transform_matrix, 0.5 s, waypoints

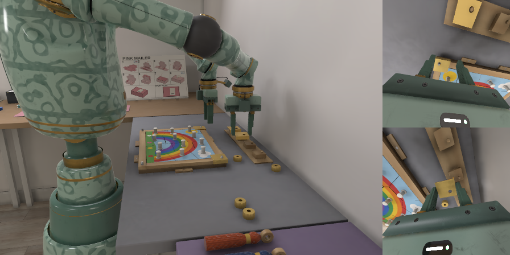R 523 -57 66, 0 0 -100, 99 -15 0, 44. L 453 139 62, 1 -1 -100, 1 -100 1, 51. Base. Camera 221 -924 357, 15 95 -29, 99 -16 -1
right matrix: 0.149 0.989 0.004 0.523 0.989 -0.149 -0.005 -0.057 -0.004 0.005 -1.000 0.066; gripper: 0.044
left matrix: 1.000 0.012 0.005 0.453 0.012 -1.000 -0.013 0.139 0.005 0.013 -1.000 0.062; gripper: 0.051
base: 0.000 0.000 0.000

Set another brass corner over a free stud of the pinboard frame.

right matrix: 0.690 0.724 -0.013 0.384 0.724 -0.690 -0.006 -0.104 -0.013 -0.006 -1.000 0.070; gripper: 0.034
left matrix: 1.000 0.017 -0.006 0.552 0.017 -1.000 -0.013 0.123 -0.006 0.013 -1.000 0.060; gripper: 0.058
